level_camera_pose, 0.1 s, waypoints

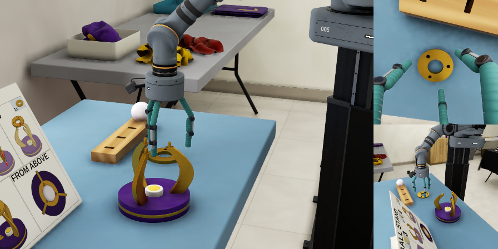R -50 581 1442, 0 100 0, -61 0 79, 112. Camera 614, 1 34 94, 100 -2 0
R487645611500600500439500579112

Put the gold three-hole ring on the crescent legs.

R488651610499600500438499579112
